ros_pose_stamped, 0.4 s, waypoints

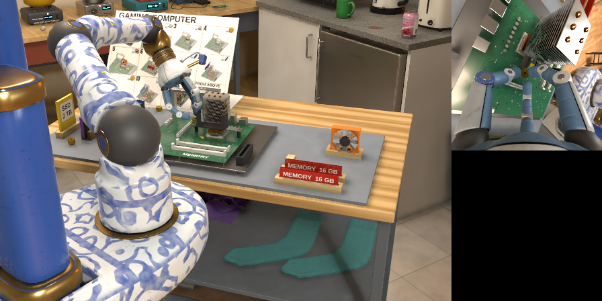R 467 252 87, 0 -61 -79, -90 -34 27, 19, tips 0 -20 145, 14 3 145, -16 10 145. Base. Camera -520 -761 638, 67 61 -43, 67 -74 -2
pose: {position: {x: 0.4672, y: 0.2519, z: 0.0871}, orientation: {x: 0.801, y: -0.504, z: 0.171, w: 0.276}}
gripper: {position: 0.0195}
thumb: {thumb_x: 0.0000, thumb_y: -0.0197, thumb_z: 0.1452}
index: {index_x: 0.0144, index_y: 0.0028, index_z: 0.1446}
middle: {middle_x: -0.0158, middle_y: 0.0102, middle_z: 0.1451}
base: {forward: 0.0000, left: 0.0000, turn_left: 0.000}

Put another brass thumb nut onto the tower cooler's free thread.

pose: {position: {x: 0.4664, y: 0.2597, z: 0.1260}, orientation: {x: 0.800, y: -0.504, z: 0.170, w: 0.276}}
gripper: {position: 0.0276}
thumb: {thumb_x: 0.0000, thumb_y: -0.0216, thumb_z: 0.1462}
index: {index_x: 0.0195, index_y: 0.0108, index_z: 0.1470}
middle: {middle_x: -0.0193, middle_y: 0.0114, middle_z: 0.1467}
base: {forward: 0.0001, left: 0.0001, turn_left: 0.000}
